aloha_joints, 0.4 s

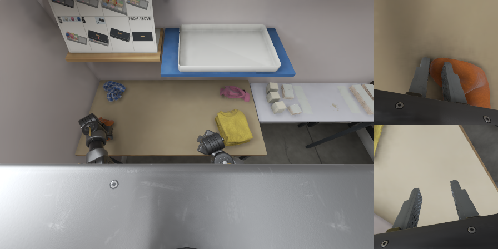R joints 6 17 -65 109 42 -82 -41, 370 -88 883, 37 7 -92, -85 43 -31, 44. L joints 13 7 29 64 11 -78 -34, 432 491 773, -1 4 -100, -11 99 4, 20. Torso joints 943. Base. Head 0 64. Camera 112 0 1617, 44 0 -90, 0 -100 0
[0.234, 0.129, 0.503, 1.110, 0.193, -1.357, -0.600, 0.18, 0.111, 0.301, -1.126, 1.911, 0.726, -1.428, -0.709, 0.40, 0.943, 0.000, 0.000, 0.000, 0.001, 1.116]

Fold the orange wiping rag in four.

[0.239, 0.130, 0.516, 1.098, 0.184, -1.351, -0.605, 0.14, 0.111, 0.300, -1.126, 1.910, 0.726, -1.429, -0.709, 0.40, 0.943, 0.000, 0.000, 0.000, 0.001, 1.115]
